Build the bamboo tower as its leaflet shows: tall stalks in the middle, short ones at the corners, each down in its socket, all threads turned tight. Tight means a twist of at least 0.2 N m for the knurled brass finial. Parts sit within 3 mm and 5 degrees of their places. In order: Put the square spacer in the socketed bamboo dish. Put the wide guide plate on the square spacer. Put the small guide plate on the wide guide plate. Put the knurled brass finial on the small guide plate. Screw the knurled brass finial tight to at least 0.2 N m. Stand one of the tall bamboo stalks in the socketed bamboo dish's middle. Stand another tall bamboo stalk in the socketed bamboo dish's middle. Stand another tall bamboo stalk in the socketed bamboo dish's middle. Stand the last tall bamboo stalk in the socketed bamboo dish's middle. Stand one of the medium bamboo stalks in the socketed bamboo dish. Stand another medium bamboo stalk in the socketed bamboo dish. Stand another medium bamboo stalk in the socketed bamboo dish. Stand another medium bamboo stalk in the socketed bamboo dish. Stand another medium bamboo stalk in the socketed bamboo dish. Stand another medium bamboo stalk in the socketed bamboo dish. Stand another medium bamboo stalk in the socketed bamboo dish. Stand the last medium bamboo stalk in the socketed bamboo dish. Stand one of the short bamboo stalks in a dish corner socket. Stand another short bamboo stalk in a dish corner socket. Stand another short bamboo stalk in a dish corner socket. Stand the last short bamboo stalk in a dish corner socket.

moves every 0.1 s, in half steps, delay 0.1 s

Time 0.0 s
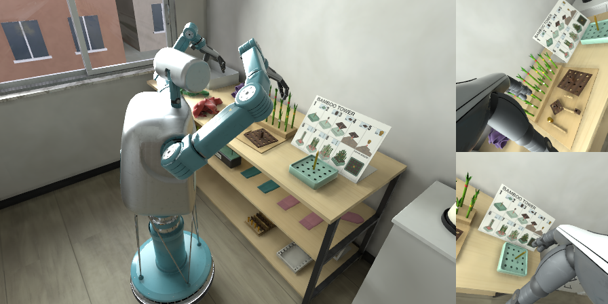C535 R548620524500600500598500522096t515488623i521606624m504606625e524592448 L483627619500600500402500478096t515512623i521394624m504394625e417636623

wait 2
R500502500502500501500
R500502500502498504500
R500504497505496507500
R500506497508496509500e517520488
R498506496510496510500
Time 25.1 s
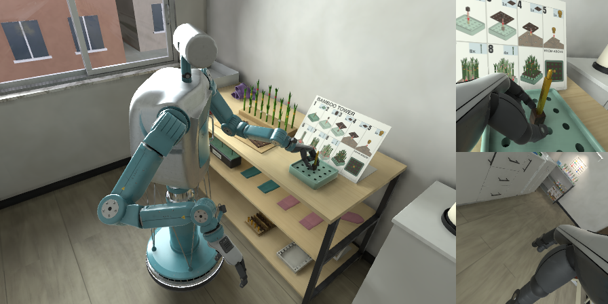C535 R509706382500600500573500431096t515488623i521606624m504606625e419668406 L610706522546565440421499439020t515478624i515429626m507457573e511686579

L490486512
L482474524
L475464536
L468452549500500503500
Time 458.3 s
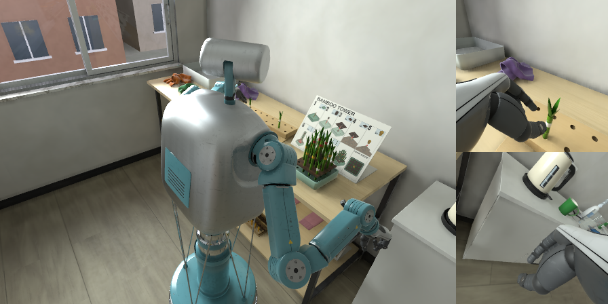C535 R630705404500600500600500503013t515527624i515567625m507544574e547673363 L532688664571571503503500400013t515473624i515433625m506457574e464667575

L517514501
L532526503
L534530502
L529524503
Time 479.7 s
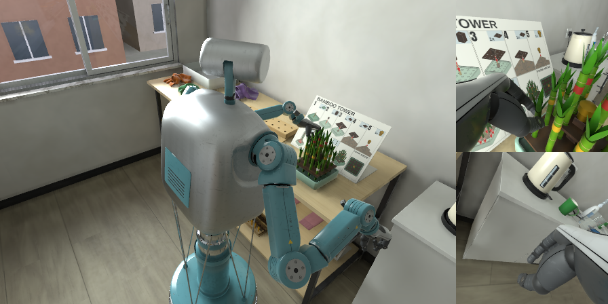C535 R630705404500600500600500503013t515527624i515567625m507544574e547673363 L613688541515571431402500479001t516465624i516443625m507455563e512666558

L500512500
L500512500
L500512500
L500512500
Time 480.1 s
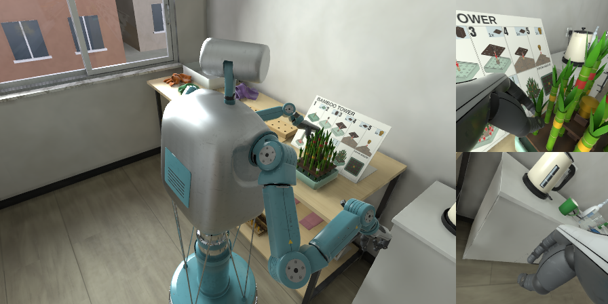C535 R630705404500600500600500503013t515527624i515567625m507544574e547673363 L613690541515571431402500479001t516465624i516443625m507455563e512667557

L500512500
L500512500
L500510500
L500506500
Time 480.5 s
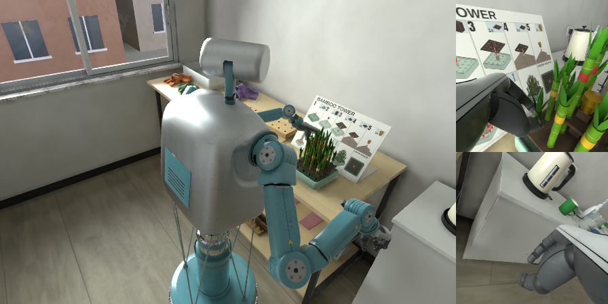C535 R630705404500600500600500503013t515527624i515567625m507544574e547673363 L613693541515571431402500479001t516465624i516443625m507455563e512668556

hold
L500502500
hold
Lt500491497i501510497
Lt500496499i501504499
Lt500501500i500499500
Lt500501500
Lt500502500i500498500
Lt500502500i500498500
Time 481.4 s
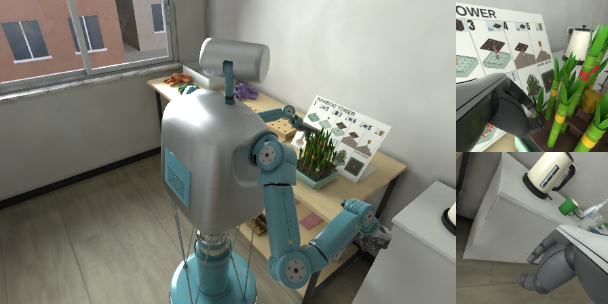C535 R630705404500600500600500503013t515527624i515567625m507544574e547673363 L613693541515571431402500479003t516467625i516442626m507455563e512668556

Lt500504500i499495500m500500501
Lt500506500i499493500m500499504
Lt500504500m500501504
Lm500501507
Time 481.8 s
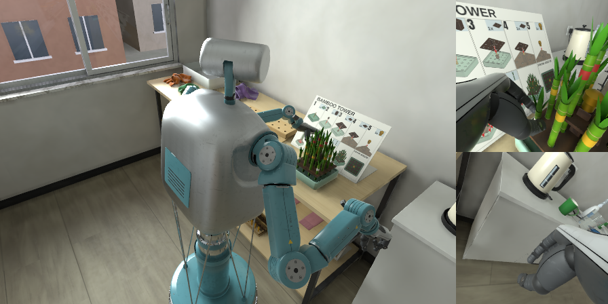C535 R630705404500600500600500503013t515527624i515567625m507544574e547673363 L613693541515571431402500479010t515471625i516437626m507455564e512668556

Lm499501504
Lm499499504
Lm500500502
L498494509m500500502
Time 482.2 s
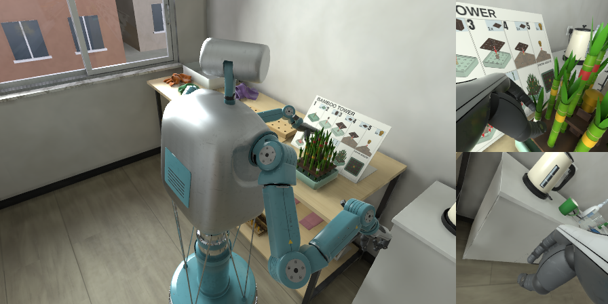C535 R630705404500600500600500503013t515527624i515567625m507544574e547673363 L613693541515571431402500479013t515473624i515434626m506456570e512668556

L498484519m500500502
L494472532m500500502
L488464542
L475452549
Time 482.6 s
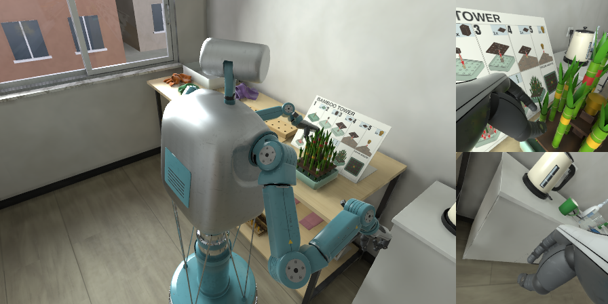C535 R630705404500600500600500503013t515527624i515567625m507544574e547673363 L613690544515571431402500479013t515473625i515434626m506456573e512666558

L462440549m500500501
L447436542
L438438531
L439450520
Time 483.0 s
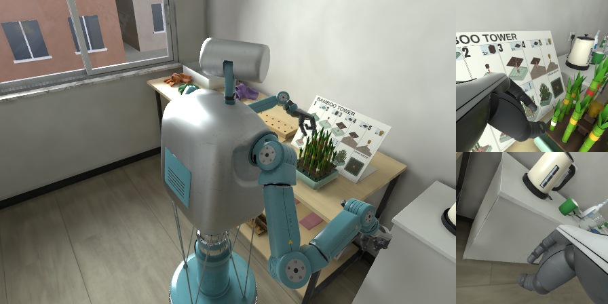C535 R630705404500600500600500503013t515527624i515567625m507544574e547673363 L605678554516571431402500478013t515473625i515434626m506456574e506663565

L449460512
L462470508
L473480504
L486490501
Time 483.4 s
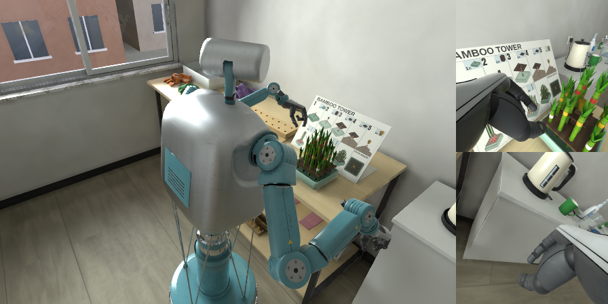C535 R630705404500600500600500503013t515527624i515567625m507544574e547673363 L594669557516571431402501478013t515473625i515434626m506456574e497663571

L494496501
hold
hold
hold
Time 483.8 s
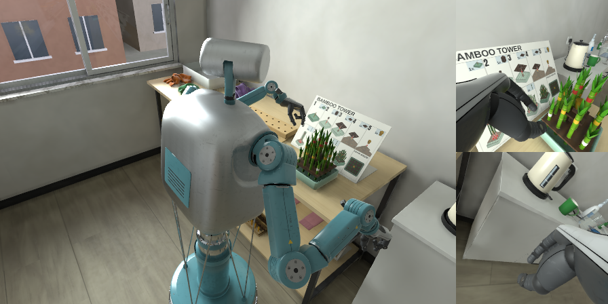C535 R630705404500600500600500503013t515527624i515567625m507544574e547673363 L592668557515571431402500479013t515473625i515434626m506456574e496663571

hold
hold
hold
hold
